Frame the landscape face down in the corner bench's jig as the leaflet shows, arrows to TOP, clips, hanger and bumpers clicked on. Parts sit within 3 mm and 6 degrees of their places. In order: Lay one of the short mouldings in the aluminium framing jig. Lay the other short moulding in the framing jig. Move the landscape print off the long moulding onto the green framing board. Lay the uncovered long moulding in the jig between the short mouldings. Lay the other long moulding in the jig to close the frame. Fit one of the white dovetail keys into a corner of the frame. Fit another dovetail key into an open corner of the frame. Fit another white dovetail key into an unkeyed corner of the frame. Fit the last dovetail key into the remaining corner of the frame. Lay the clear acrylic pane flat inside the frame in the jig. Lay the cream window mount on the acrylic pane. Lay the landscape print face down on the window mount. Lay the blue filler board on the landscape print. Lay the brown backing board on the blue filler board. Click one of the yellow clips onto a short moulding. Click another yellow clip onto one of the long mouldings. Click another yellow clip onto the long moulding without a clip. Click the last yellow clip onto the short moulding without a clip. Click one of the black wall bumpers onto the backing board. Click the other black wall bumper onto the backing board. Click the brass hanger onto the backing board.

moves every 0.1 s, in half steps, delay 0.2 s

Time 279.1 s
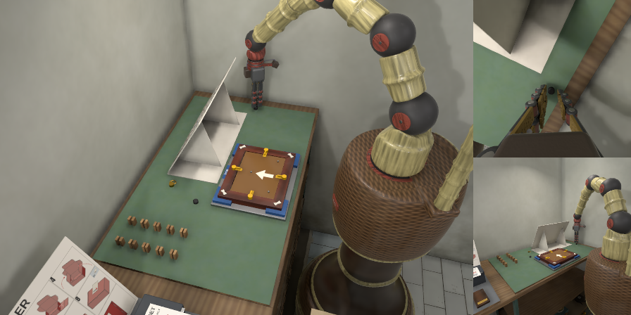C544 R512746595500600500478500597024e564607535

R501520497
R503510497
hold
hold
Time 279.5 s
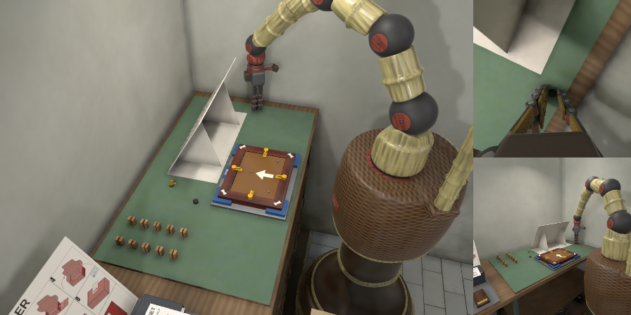C544 R512751595500600500478500597024e563610536

R501496497500500500476
hold
hold
hold
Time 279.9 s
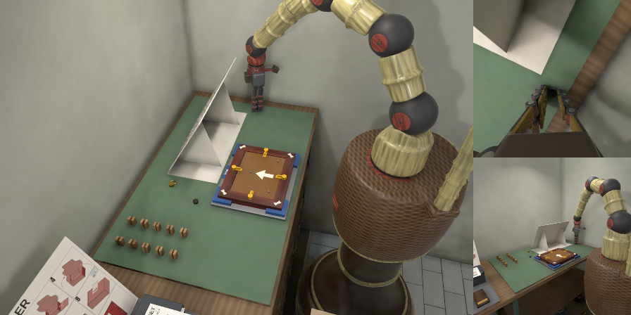C544 R513751594500600500478500597024e563610536

R504496499
hold
hold
hold
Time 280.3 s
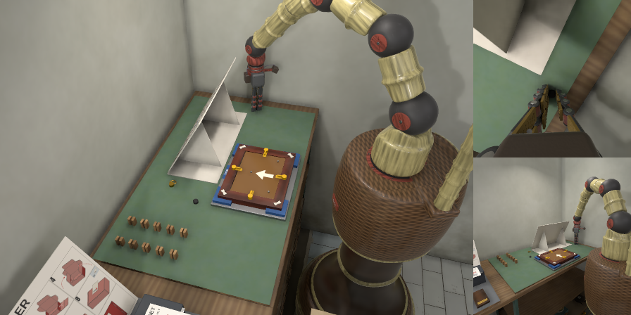C544 R513752594500600500478500597016e563610536

hold
hold
R503480486
R507466468
